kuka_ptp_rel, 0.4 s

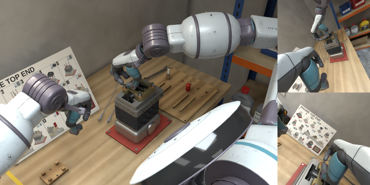R joints 3 115 46 124 86 -61 51, 664 -281 1047, 0 0 -100, 99 12 0, 3, tips 24 41 133, 26 75 135, 9 54 93. L joints 133 39 -76 119 90 -69 23, 617 -43 1047, 1 0 -100, -49 87 0, 12, tips 24 -35 134, 26 -81 136, 9 -54 93. Torso joints 290. Base. Camera -30 322 1786, 55 -53 -65, -70 -71 -1

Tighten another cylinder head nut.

R: GRIP(0.0)
R: SET_thumb({thumb_x 0.0, thumb_y 6.1, thumb_z 0.0})
R: SET_index({index_x 1.0, index_y -6.1, index_z -0.9})
